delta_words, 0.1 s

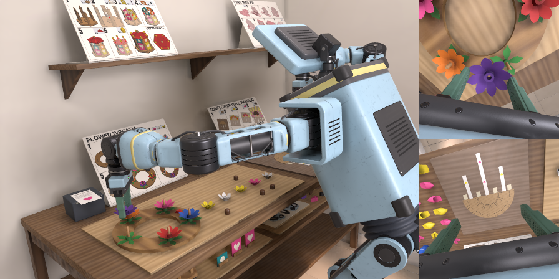R 429 315 1733, 0 100 0, -69 0 -72, 110. L -301 490 1058, 0 100 0, -1 0 -100, 68. Base. Camera 600, -2 26 97, 100 6 0

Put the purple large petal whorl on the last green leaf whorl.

R right 0 L left 1 near 2 tipaway 0 close 12 B500500500
